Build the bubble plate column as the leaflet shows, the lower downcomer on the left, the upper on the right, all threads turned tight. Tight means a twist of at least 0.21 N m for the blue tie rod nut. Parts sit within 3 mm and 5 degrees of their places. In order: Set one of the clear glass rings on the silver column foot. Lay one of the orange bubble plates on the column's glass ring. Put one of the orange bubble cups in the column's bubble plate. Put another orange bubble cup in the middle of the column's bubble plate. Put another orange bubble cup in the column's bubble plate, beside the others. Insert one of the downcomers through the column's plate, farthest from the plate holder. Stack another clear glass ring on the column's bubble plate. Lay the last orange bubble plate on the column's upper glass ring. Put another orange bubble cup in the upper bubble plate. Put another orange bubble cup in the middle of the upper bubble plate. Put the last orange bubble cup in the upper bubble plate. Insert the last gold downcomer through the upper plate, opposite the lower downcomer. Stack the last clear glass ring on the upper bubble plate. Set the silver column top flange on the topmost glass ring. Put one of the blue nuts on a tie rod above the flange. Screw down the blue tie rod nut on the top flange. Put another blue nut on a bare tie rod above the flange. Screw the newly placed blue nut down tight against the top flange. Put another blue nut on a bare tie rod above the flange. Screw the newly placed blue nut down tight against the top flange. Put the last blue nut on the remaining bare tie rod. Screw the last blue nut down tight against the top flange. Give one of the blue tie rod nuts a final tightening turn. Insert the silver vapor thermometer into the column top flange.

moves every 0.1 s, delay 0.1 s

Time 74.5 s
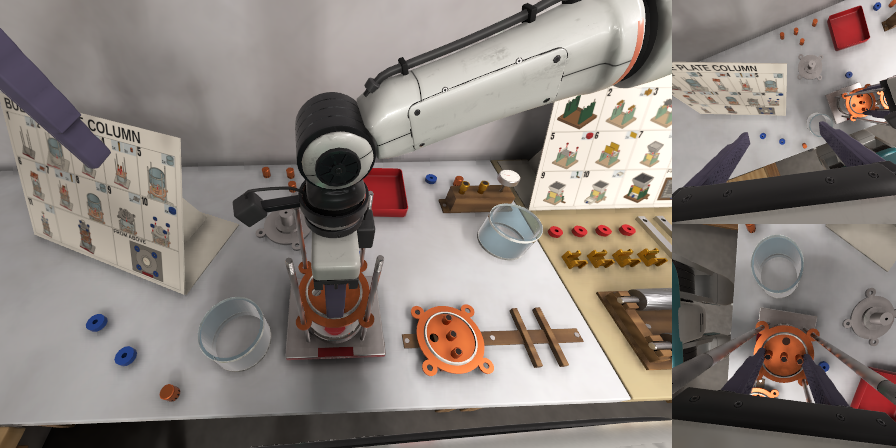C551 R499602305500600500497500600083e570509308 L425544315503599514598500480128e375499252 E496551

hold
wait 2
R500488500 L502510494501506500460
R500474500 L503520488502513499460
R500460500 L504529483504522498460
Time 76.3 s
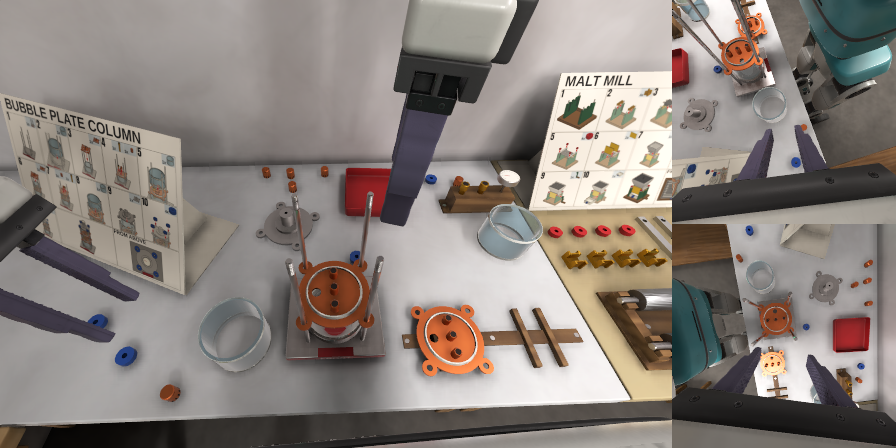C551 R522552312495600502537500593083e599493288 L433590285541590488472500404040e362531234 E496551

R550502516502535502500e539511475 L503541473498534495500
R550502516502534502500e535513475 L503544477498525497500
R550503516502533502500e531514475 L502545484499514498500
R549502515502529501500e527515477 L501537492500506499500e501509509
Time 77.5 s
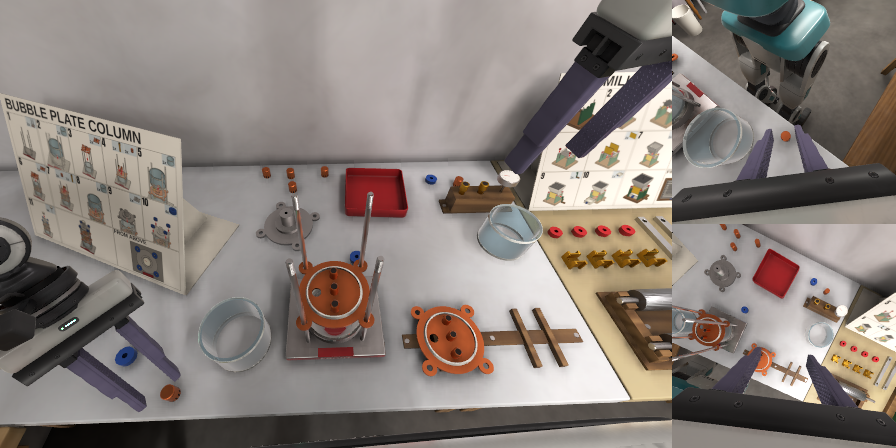C551 R564554324495599513595500532083e623504269 L435618273537587466432500427040e364533244 E496551

L499509500
L499518500
L499520499
L499518500
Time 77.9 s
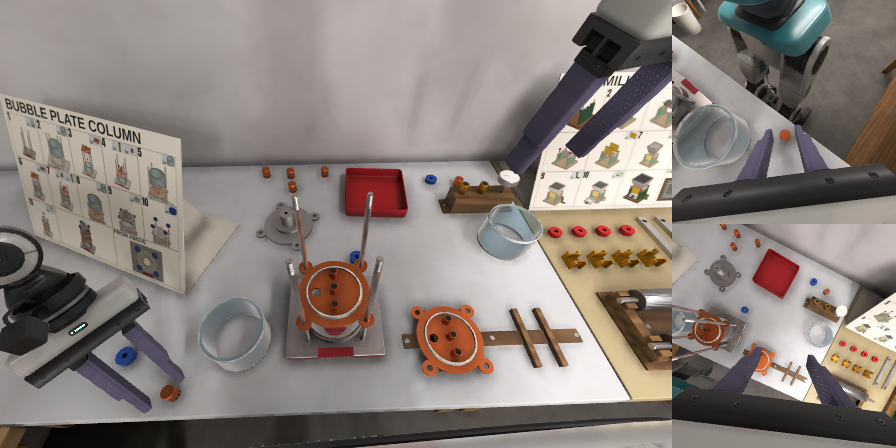C551 R564554324496599513595500532083e623504269 L435624273537586466432500427040e364534246 E496551

L500511500
hold
hold
L500499500500500500476
hold
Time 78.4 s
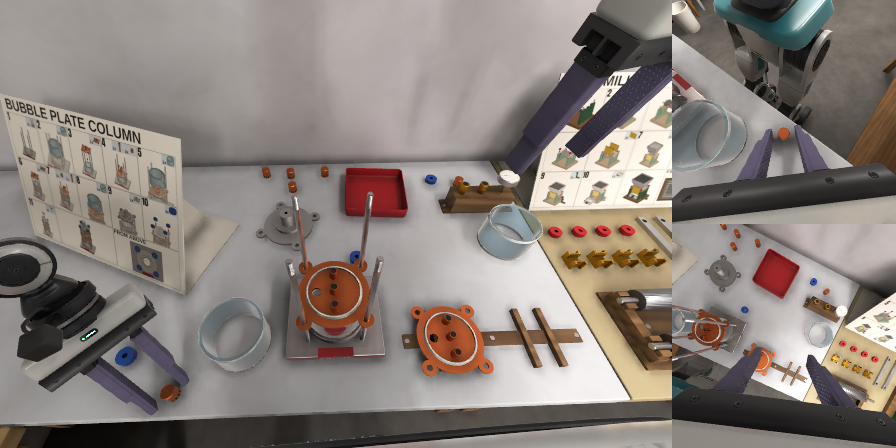C551 R564554324496599513595500532083e623504269 L435627273537586466432500427040e364535247 E496551

hold
hold
hold
hold
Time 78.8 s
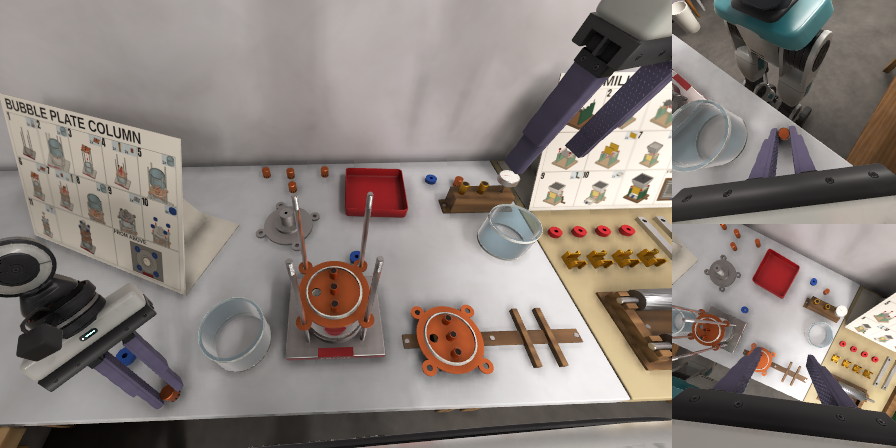C551 R564554324496599513595500532083e623504269 L435627273537586466432500427020e364535247 E496551

L500500500500500500494
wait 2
L500488500
L501475501500501500500
L507463504500504500500
L514455507500508500500
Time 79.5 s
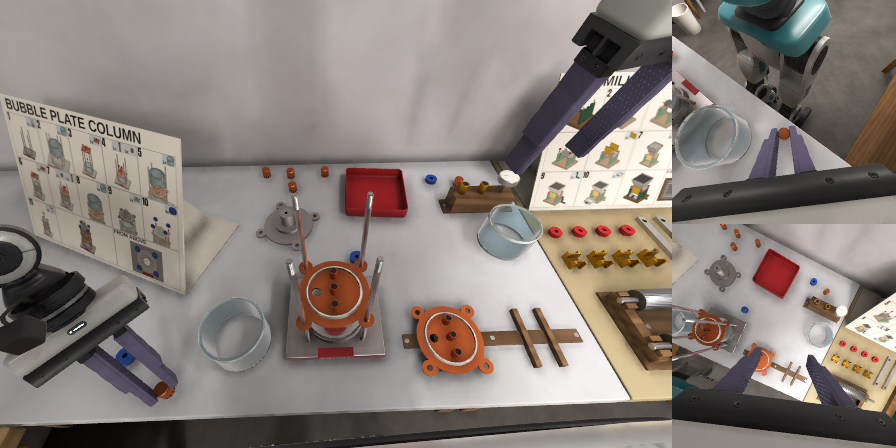C551 R564554324496599513595500532083e623504269 L436617274536587465430501429020e364533245 E496551

L522453512499511500500
L529455516499512500500
L532456519499513500500
L533457519499514500500e527474547
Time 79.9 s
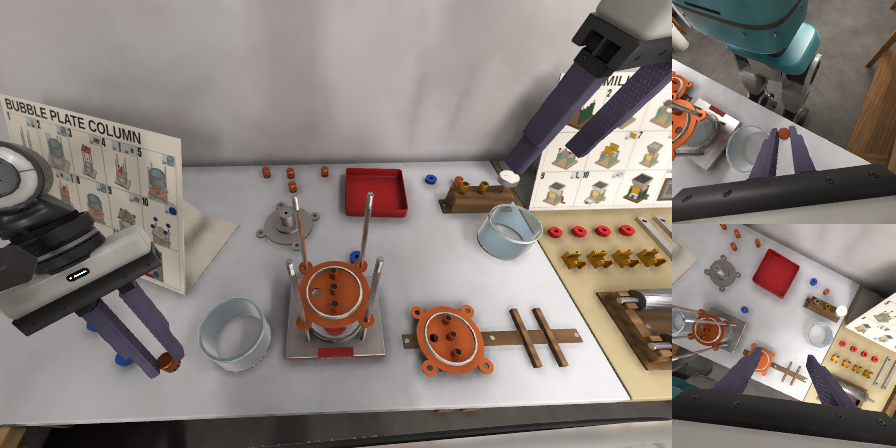C551 R564554324496599513595500532083e623504269 L447596281528587459418500442020e371526262 E496551

L533457519500514499500
L533457519500513499500
L533457519500512499500
L533458520500512499500e540476532
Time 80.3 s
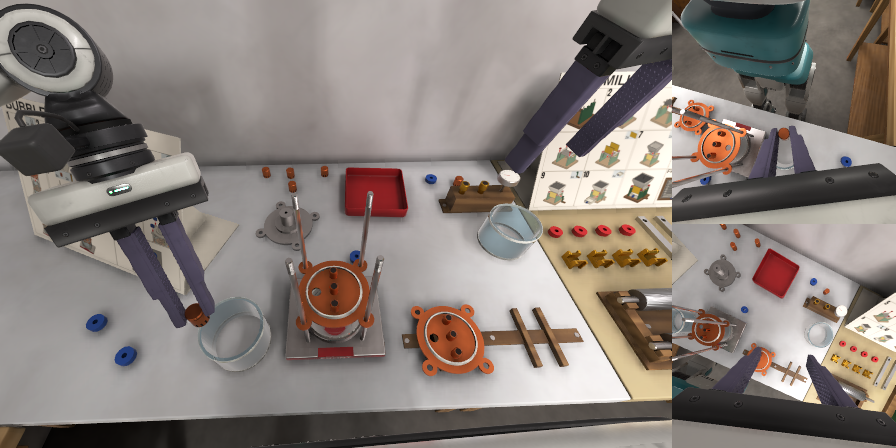C551 R564553324496599513595500532083e623504269 L462577289520587454408500460020e386515279 E496551

L535459520500510500500e542476528
L537461521500506500500e544479524
L540471524500503500500e545486522
L544481527e548492522
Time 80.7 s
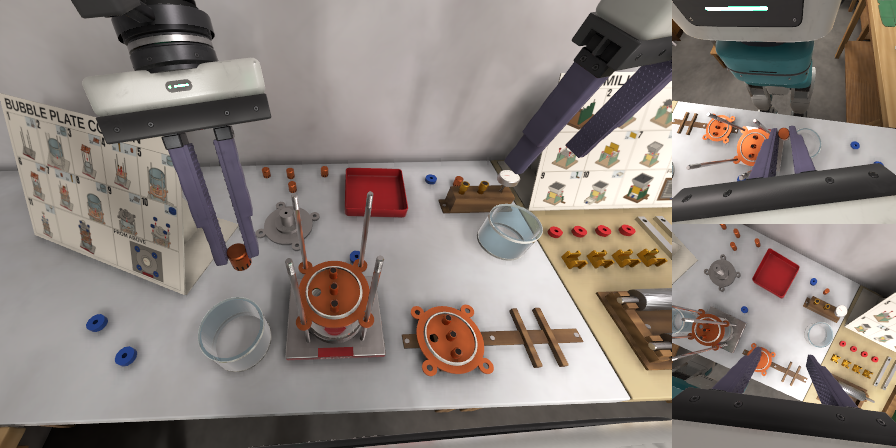C551 R564553324496599513595500532083e623504269 L478560299514587452404499471020e406506291 E496551

L545492527500500499500e549497520
L543502525
L533513520
L521523514
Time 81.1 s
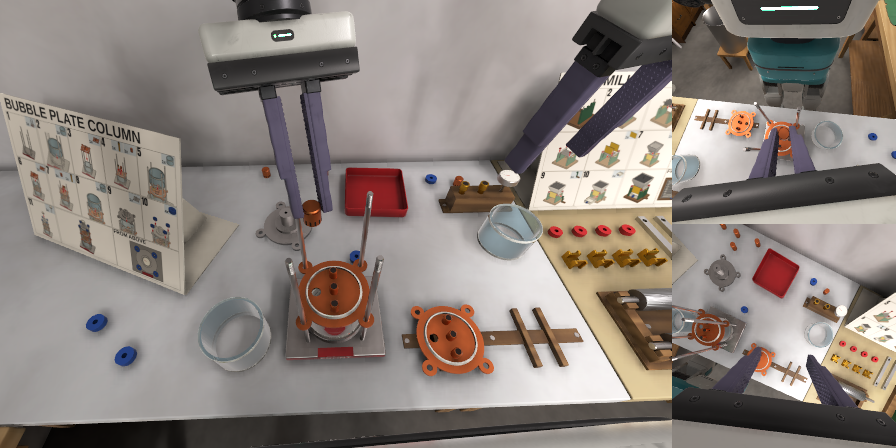C551 R564553324496599513595500532083e623504269 L496560309514586451404499472020e426507298 E496551

L510538508e507516507
L504549503e499520506
L501553501e497523506
L500550501e497523505
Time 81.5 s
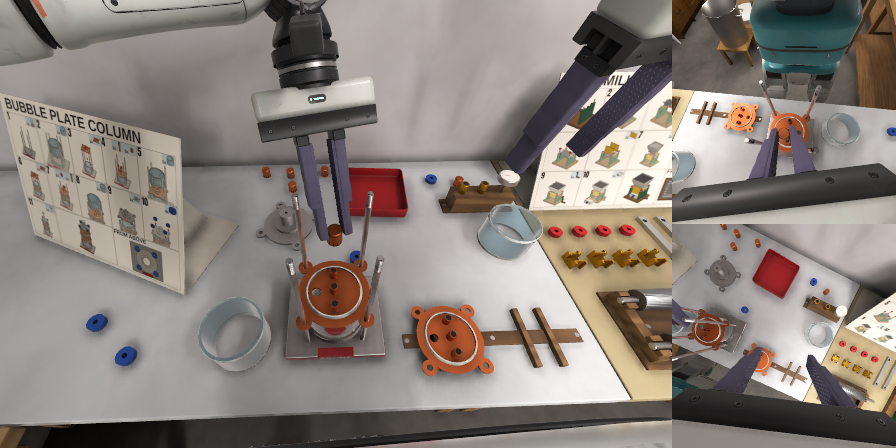C551 R564553324496599513595500532083e623504269 L499580311514586452404500471020e428516302 E496551

L500538500e499518504
L500525500e499512502
L499512500
hold
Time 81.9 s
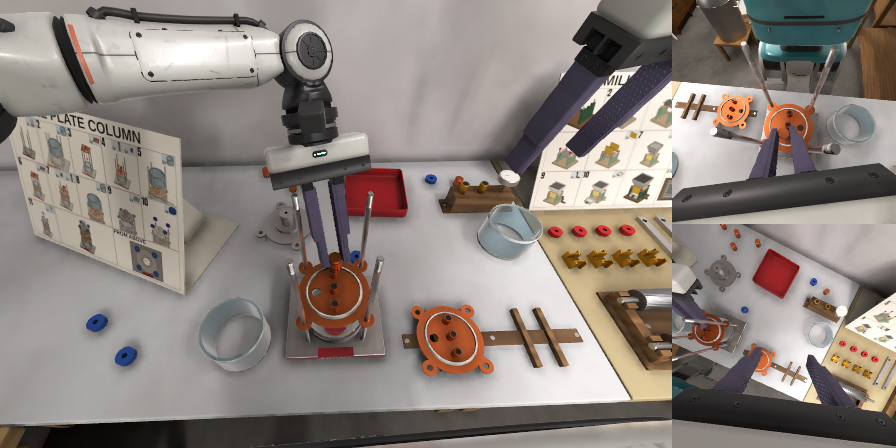C551 R564553324496599513595500532083e623504269 L499592311515586452404500471020e427522303 E496551

L500500500
hold
L500501500
L499505501
L498510502
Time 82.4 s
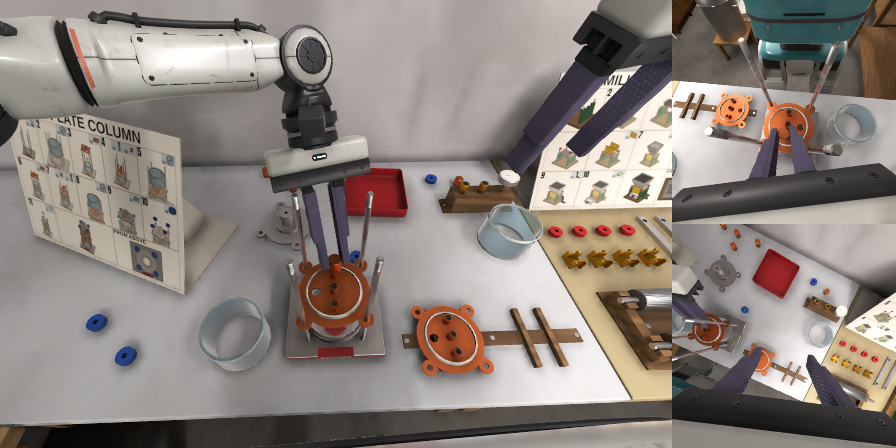C551 R564553324496599513595500532083e623504269 L499593311515587452404500471020e427522303 E496551

L499512502
L500510501
L500505500
hold
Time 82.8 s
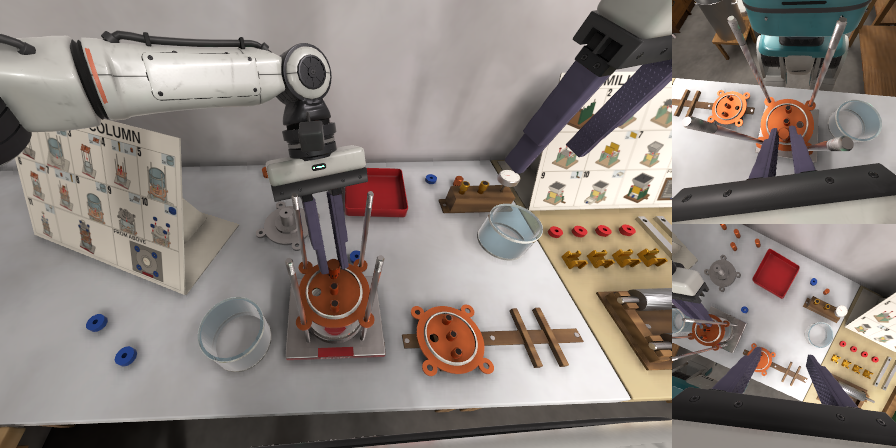C551 R564553324496599513595500532083e623504269 L499597311515586452404500471020e427525303 E496551

L500500500
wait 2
L500503500
L500507500
L500508500
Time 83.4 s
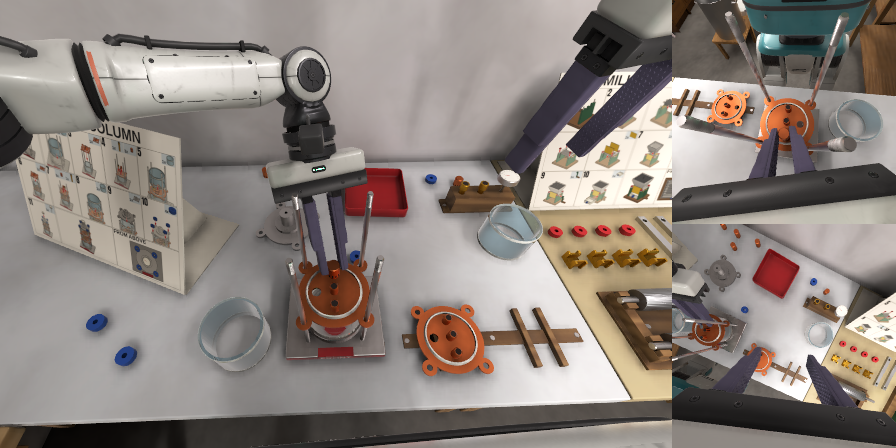C551 R564553324496599513595500532083e623504269 L499598312515587452404500471020e427526303 E496551

L500506500
hold
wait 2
L500500500500500500510
L500500500500500500509
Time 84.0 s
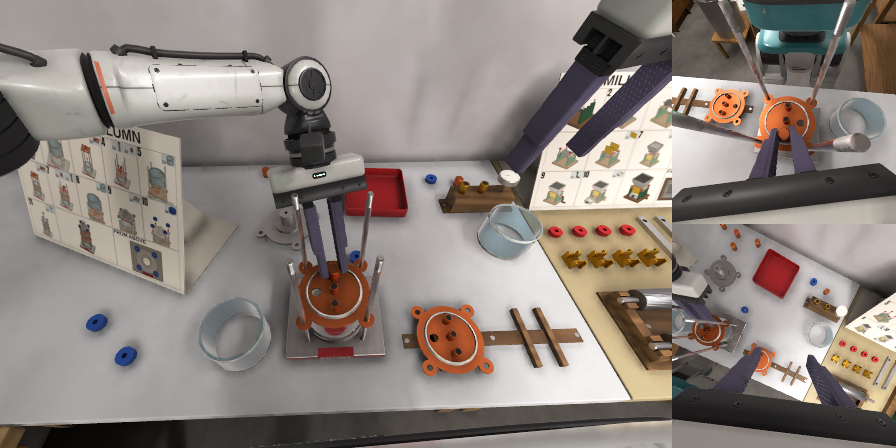C551 R564553324496599513595500532083e623504269 L499600312515587452404500471020e427526304 E496551

hold
hold
hold
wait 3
L500488500e501489499
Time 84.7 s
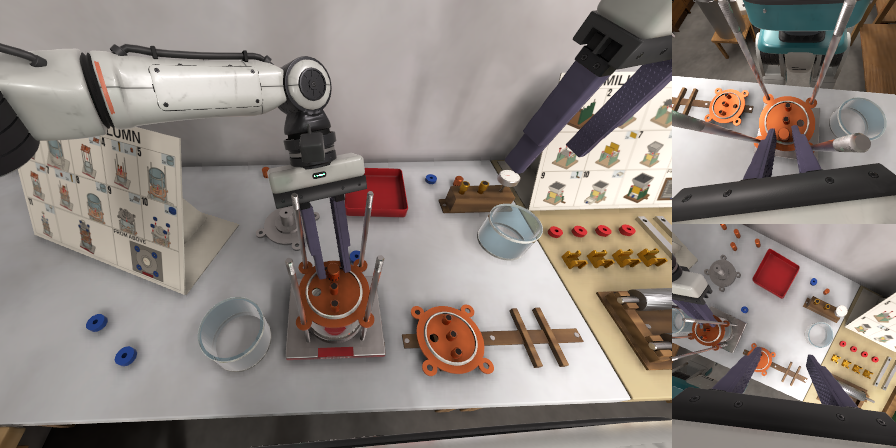C551 R564553324496599513595500532083e623504269 L499600311515587452404500471029e427526304 E496551

L500473500
L500459500
L500448500e499476495
L500441500e501471493
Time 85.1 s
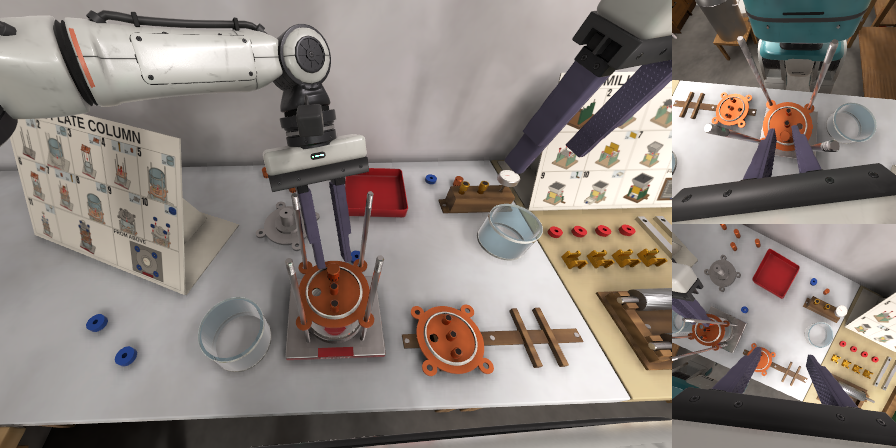C551 R564553324496599513595500532083e623504269 L499586312515587452404500471029e427517302 E496551

L500439500e505471493
L498441500e505474492
L494447500500498501500e500477491
L484459500501487501500e479479487
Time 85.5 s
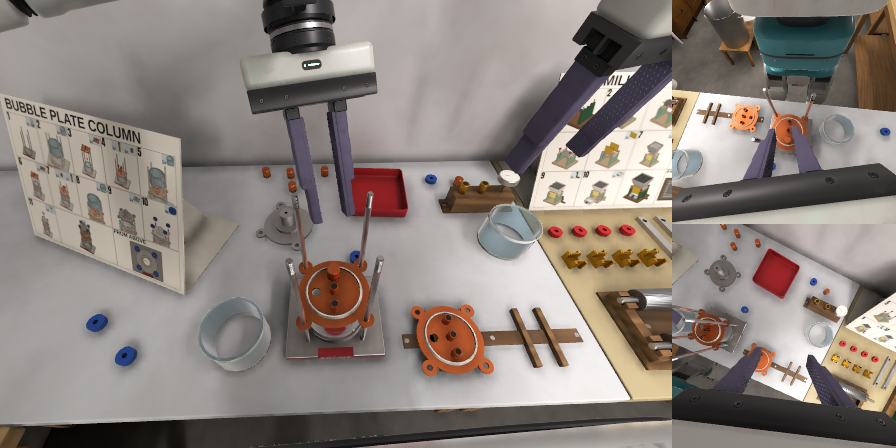C551 R564553324496599513595500532083e623504269 L498560312515587453405500470029e428505298 E496551

L475472501503476501500e458481481
L467484502503468502500e447484474
L465492503503463503500e445487468
L466498504503462504500e450490465
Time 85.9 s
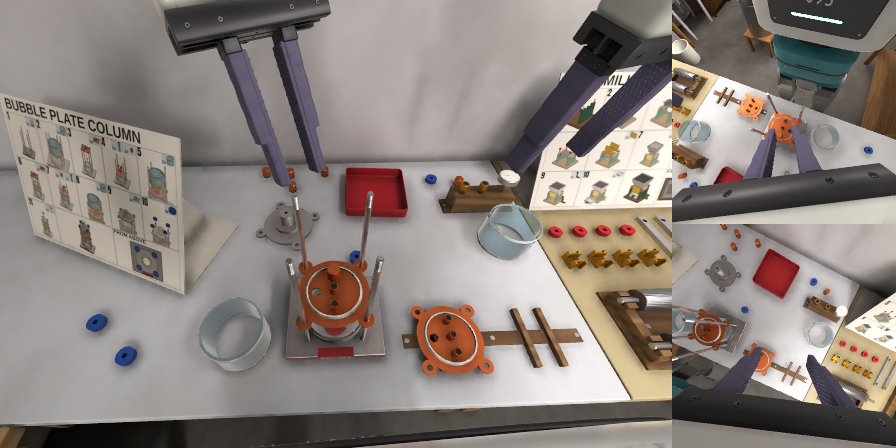C551 R564553324495599513595500532083e623504269 L487549312529589466423500436029e406498287 E496551

L468502504503462505500e458491464
L469503504502462506500e466492465
L469503504502462506500e472493466
L469502503501462506500e477493467
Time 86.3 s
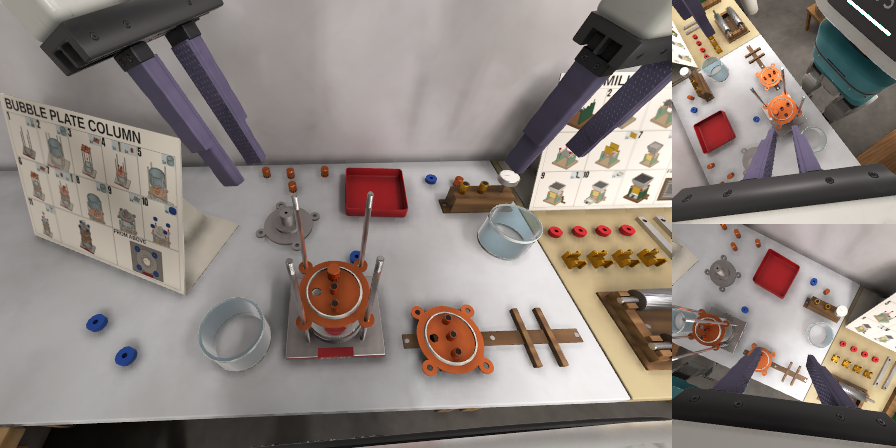C551 R564553324495599513595500532083e623504269 L472550314536593490472500404029e390494271 E496551

L468502503500462506500e482493469
L468503503499462506500e487493473
L467503502498462506500e491493476
L466502501497462506500e494493479
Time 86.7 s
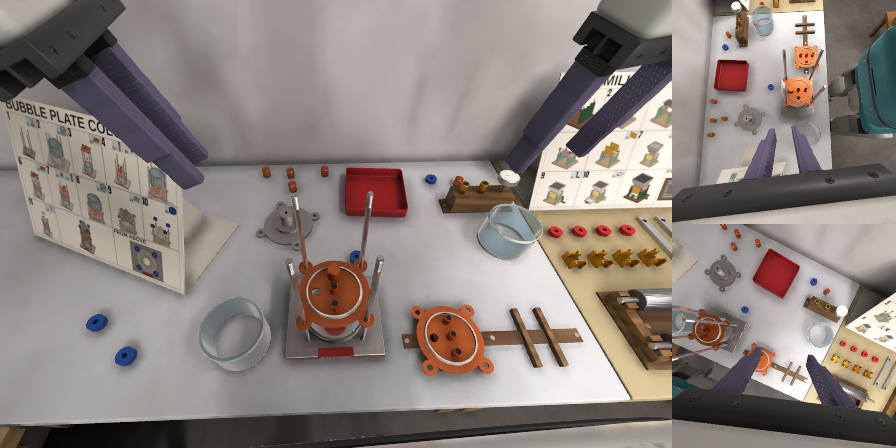C551 R564553324495599513595500532083e623504269 L458551316528596509530500405029e383492259 E496551

L465502501496462505500e492501485
L464503500496462505500e490507490
L462504500496462504500e490510493
L460503499495464503500e489512493
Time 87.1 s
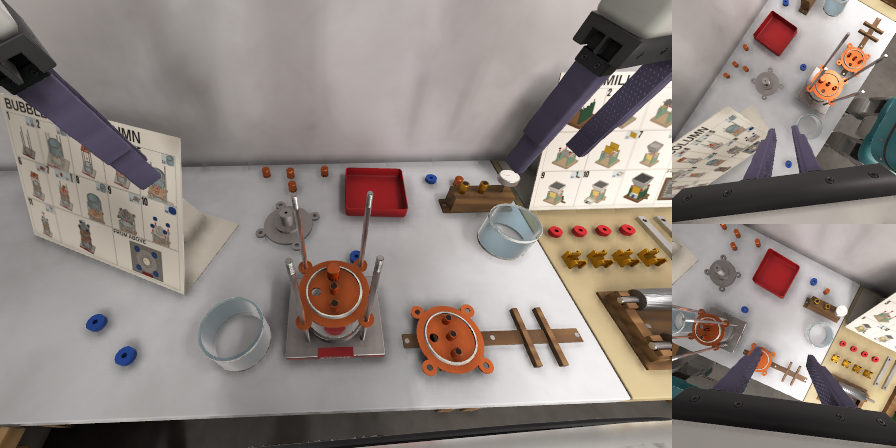C551 R564553324495599513595500532083e623504269 L442552316513598516578500437029e378494253 E496551

L460503498495467503500e490512494
L466502499496475502500
L476502499498484501500
L487501499499492501500
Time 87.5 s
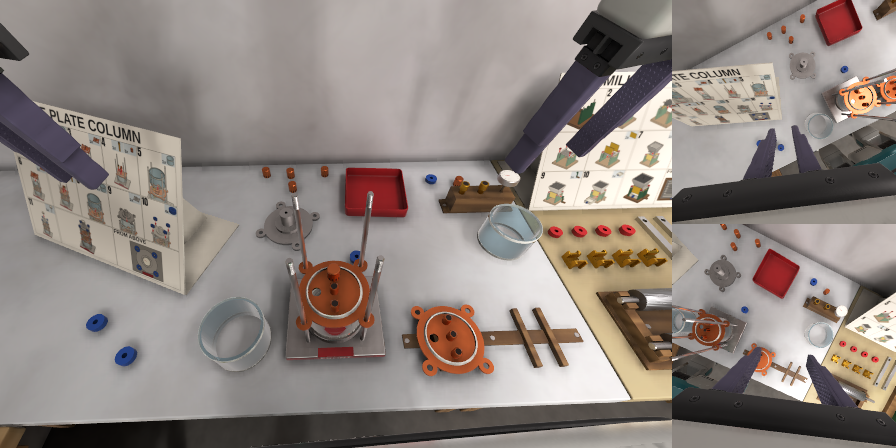C551 R564553324495599513595500532083e623504269 L427553315504599514597499476029e374499250 E496551

hold
hold
hold
hold
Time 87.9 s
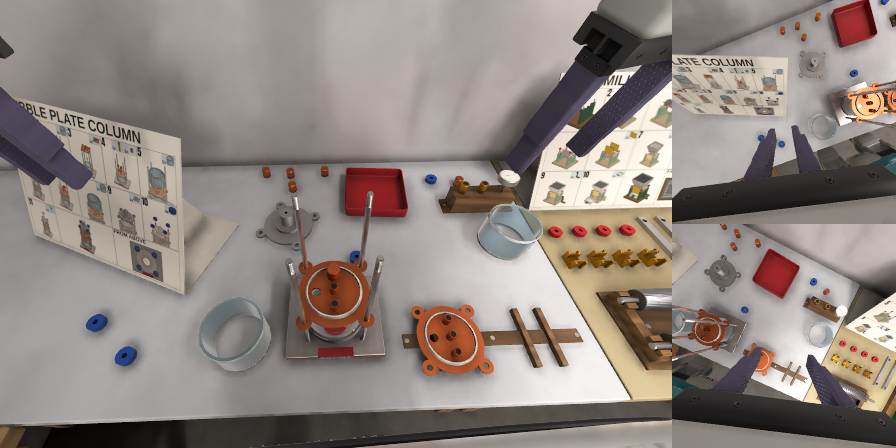C551 R564553324495599513595500532083e623504269 L425553315503599514598500481029e374499250 E496551

B499500491
B499500476
B500500459
R502500500 L502500501 B501500446
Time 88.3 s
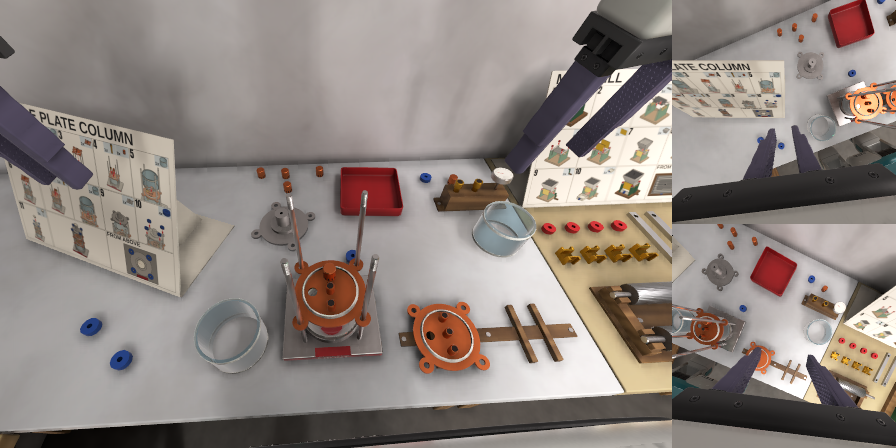C551 R564553324496599513595500532083e624504267 L425553315503599514598500480029e375499252 E496551

B500500438
R501500499 B500500434
B500500435
B500500442
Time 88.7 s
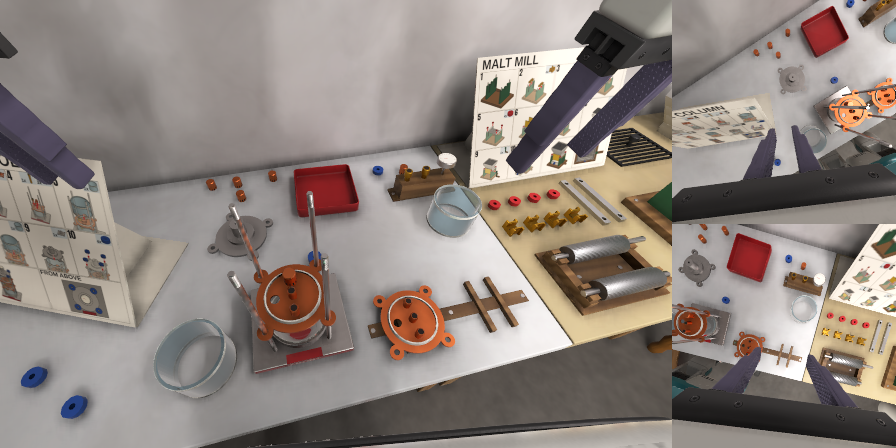C551 R564553324495599513595500532083e624505266 L425553315503599514598500480029e375498253 E496551

B500500453
B500500467
R499500501 B500500484
R498500501 L499500499
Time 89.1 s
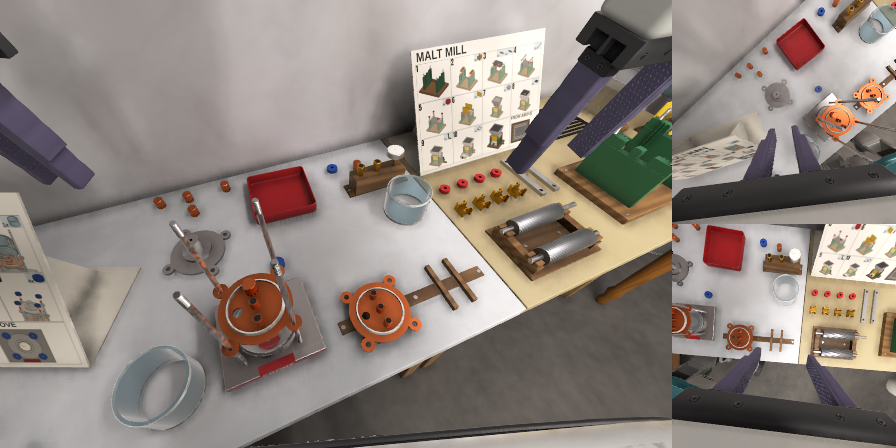C551 R564553324495599513595500532083e623505268 L425553315503599514598500481029e375498250 E496551

hold
hold
hold
L498509508500498500511
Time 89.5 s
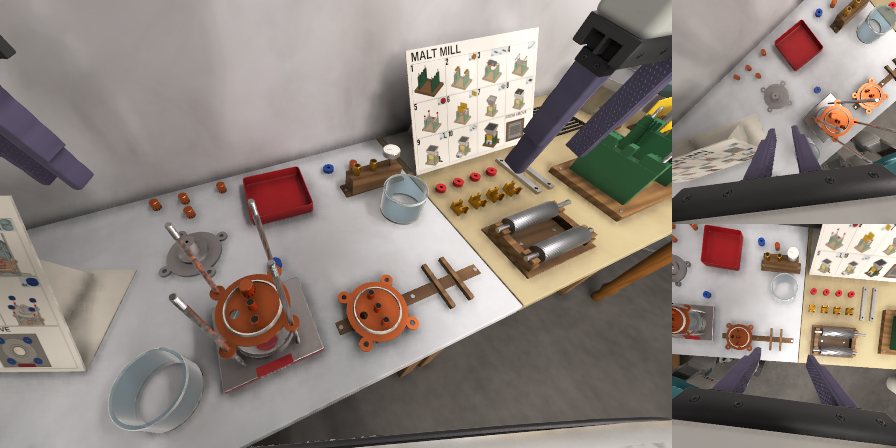C551 R564553324496599513595500532083e623504269 L425553315503599514598500480029e374499250 E496551

L495519518499495500500
L493529529498491500500
L491536536498488500500
L490540539498484500500e510511531
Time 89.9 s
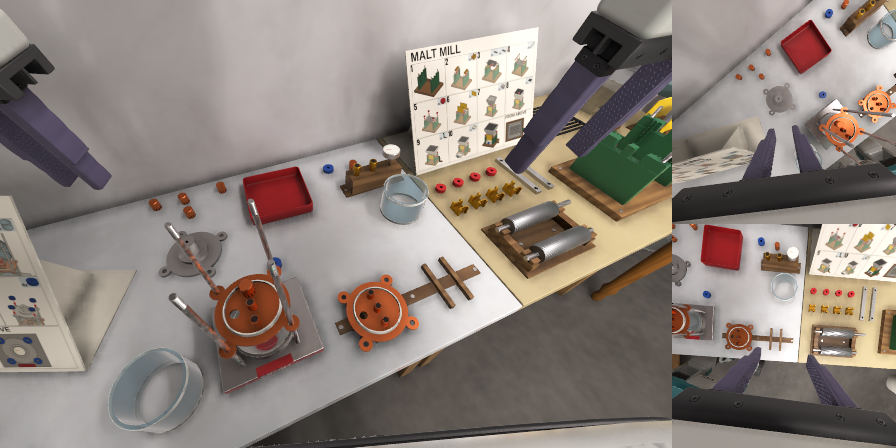C551 R564553324496599513595500532083e623504269 L422563325501599511600500490040e377500258 E496551

L490541540498482500500
L490542540498480500500
L490541541498479500500
L490541541498479499500e518524536
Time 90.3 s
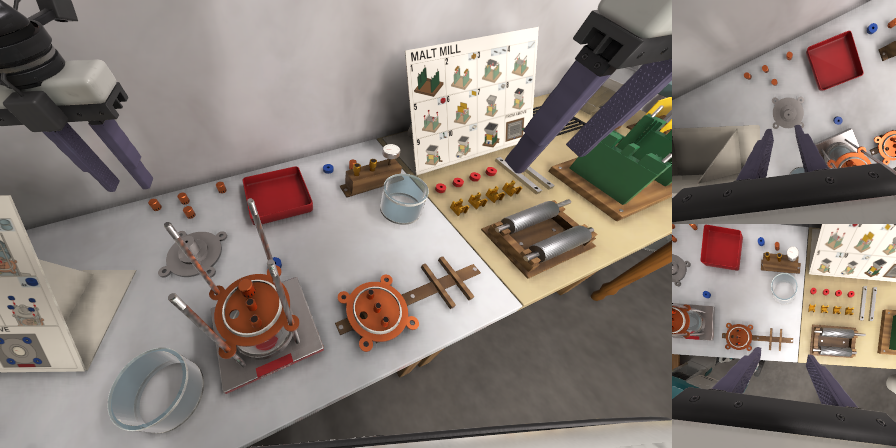C551 R564553324496599513595500532083e623504269 L418581342499600507598500518040e385506274 E496551

L490542540498480499500
L490543540498480499500
L492543539499481499500
L494545531499484499500
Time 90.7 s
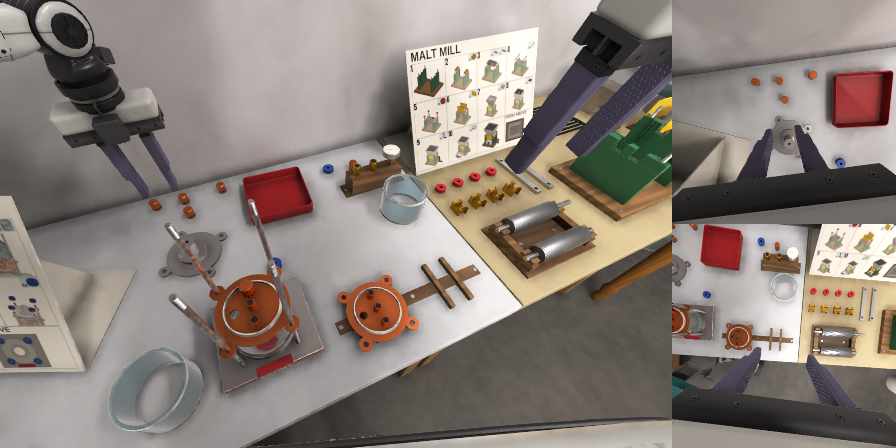C551 R564553324496599513595500532083e623504269 L414600359499600501588500547040e396520290 E496551

L495545522500488499500
L497536512500492500500
L499525505501495500500
L500512502e503503503
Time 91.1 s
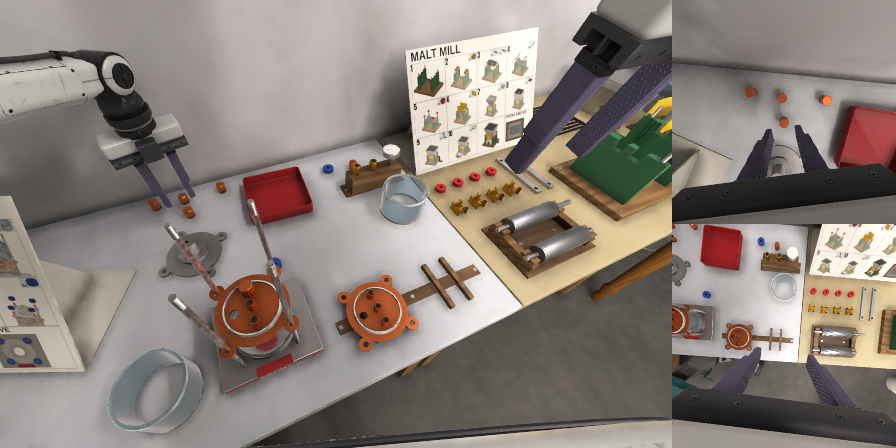C551 R564553324496599513595500532083e623504269 L412617367500600499579501561040e403531296 E496551

L499503501501499500500e501498501
L500499501
hold
L500502500
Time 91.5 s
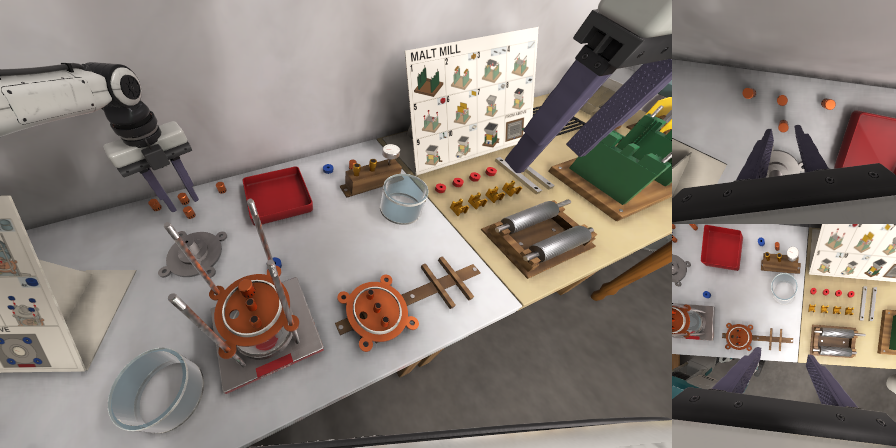C551 R564553324496599513595500532083e623504269 L412619368500600500578500562040e404531296 E496551

L499510501
L499518501
L499521501
L499518501
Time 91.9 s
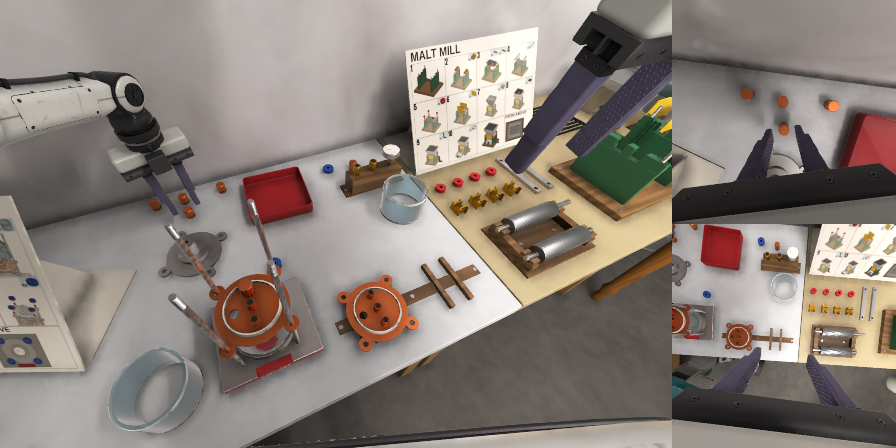C551 R564553324496599513595500532083e623504269 L412624368500600500579500562040e405535297 E496551

L500510500
L500503500
hold
L500500500500500500475
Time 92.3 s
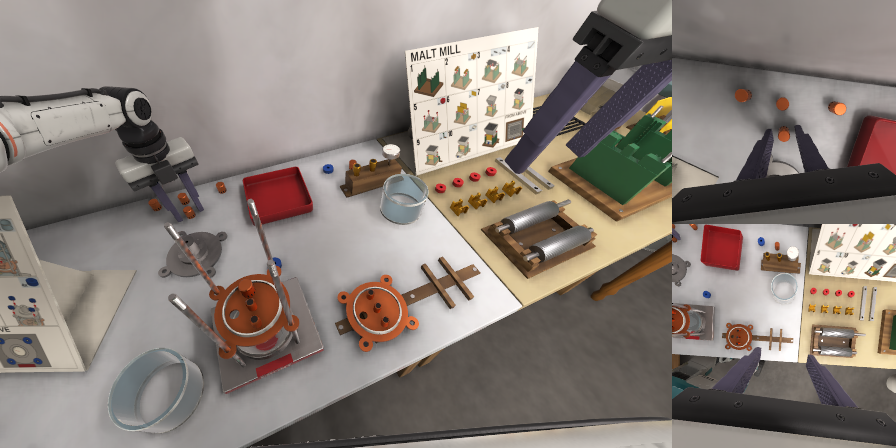C551 R564553324496599513595500532083e623504269 L412628368500600500579500562040e405537297 E496551

hold
hold
hold
hold
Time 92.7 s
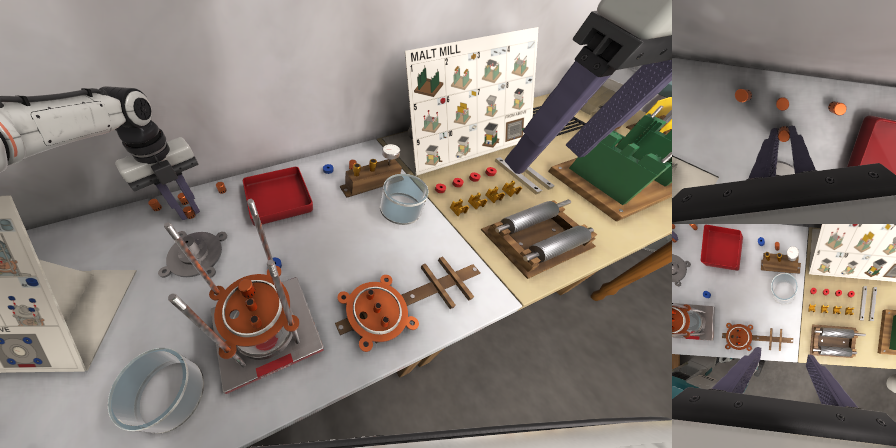C551 R564553324496599513595500532083e623504269 L412628368500600500579500562020e405537297 E496551

hold
L500500500500500500494
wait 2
L501487499500501500500
L502473498500502500500
L506460492500504500500e487469491
L513455483500506500500
